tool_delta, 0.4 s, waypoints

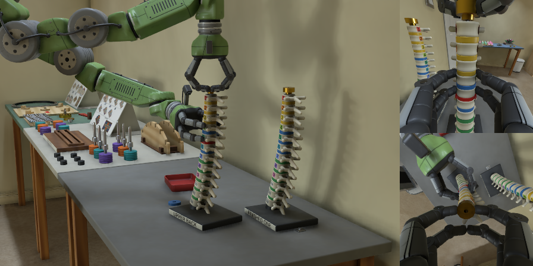R 25 171 1446, 0 100 0, 100 0 -5, 23, tips 19 -19 130, 18 19 131, -18 8 126, -18 -7 126. L 19 272 1472, 53 17 -83, -84 0 -54, 29, tips 19 22 146, 18 -23 146, -18 -24 146, -18 23 146. Base. Camera 520, 0 19 98, 100 1 0

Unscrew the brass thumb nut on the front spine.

R507514500500500394486t500501499i500495498m500506503r500494503 L499500500500500500485t500486495i500522492m500523491r500479492 B500500500
